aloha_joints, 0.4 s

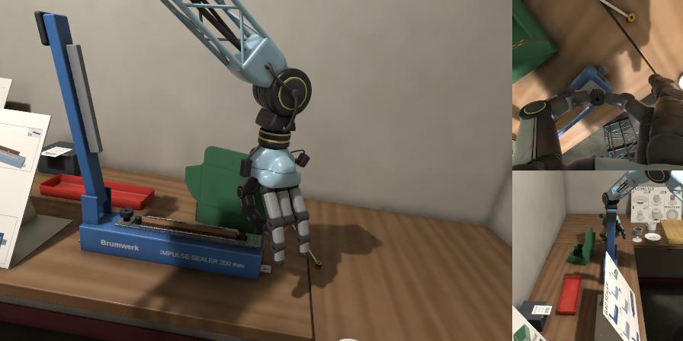R joints -18 48 -43 95 38 53 79, 752 -140 101, -1 -1 -100, -49 -87 1, 20, tips 0 -23 157, 30 95 176, 0 20 160, -30 94 176. Torso joints 475. Camera 201 -344 437, 87 36 -34, 43 -90 12
[-0.312, 0.835, -0.749, 1.661, 0.668, 0.932, 1.387, 0.13, 0.000, -0.023, 0.157, 0.030, 0.095, 0.176, 0.000, 0.020, 0.160, -0.030, 0.094, 0.176, 0.475]

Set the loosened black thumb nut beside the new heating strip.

[-0.251, 0.952, -0.805, 1.485, 0.626, 1.026, 1.453, 0.04, 0.000, -0.017, 0.154, 0.030, 0.095, 0.176, 0.000, 0.007, 0.153, -0.030, 0.094, 0.177, 0.474]
